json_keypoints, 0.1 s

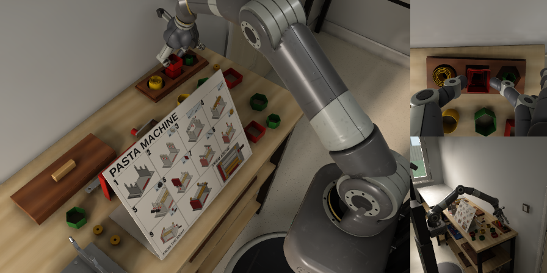R 748 -293 89, 28 -9 -95, -20 -98 3, 42, tips 0 -34 176, 30 117 164, 0 32 178, -30 114 166. Base. Camera 199 518 915, 27 -55 -79, -86 -50 5
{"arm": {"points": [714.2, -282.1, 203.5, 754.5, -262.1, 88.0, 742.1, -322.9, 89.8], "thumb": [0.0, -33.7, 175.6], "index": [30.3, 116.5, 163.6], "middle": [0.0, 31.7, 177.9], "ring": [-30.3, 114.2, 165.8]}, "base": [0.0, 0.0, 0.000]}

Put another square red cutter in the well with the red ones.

{"arm": {"points": [714.1, -279.8, 199.6, 751.7, -267.2, 83.8, 743.0, -313.9, 85.7], "thumb": [0.0, -31.5, 175.1], "index": [30.3, 116.2, 163.9], "middle": [0.0, 28.3, 177.1], "ring": [-30.3, 119.7, 160.8]}, "base": [0.1, 0.0, -0.001]}
